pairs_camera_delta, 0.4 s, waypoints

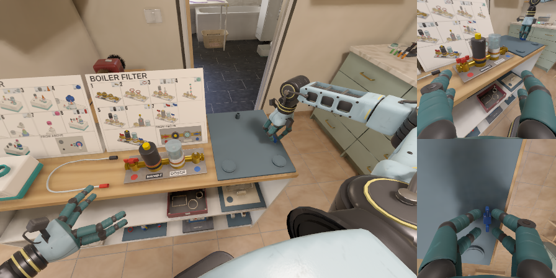R 278 -18 684, 0 66 75, 96 -21 18, 16, tips 18 -16 131, 19 16 131, -19 17 131, -19 -18 131. L -279 181 433, 50 -41 77, 85 40 -34, 112, tips 19 66 131, 19 -66 131, -19 -66 131, -19 66 131. Base. Head -27 49. Camera 544, 0 -66 -75

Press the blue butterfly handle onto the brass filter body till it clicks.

R: position x=+1 y=+7 z=+8 rotation rx=+0.2 ry=-0.7 rz=+0.0 grip=-7 thumb thumb_x=+0 thumb_y=+0 thumb_z=+0 index index_x=+0 index_y=-2 index_z=-1 middle middle_x=+0 middle_y=-2 middle_z=+0 ring ring_x=+0 ring_y=+2 ring_z=+0 | L: position x=-1 y=+1 z=-1 rotation rx=+0.1 ry=-0.3 rz=-0.3 | base forward=+0 left=+1 turn_left=+0.0
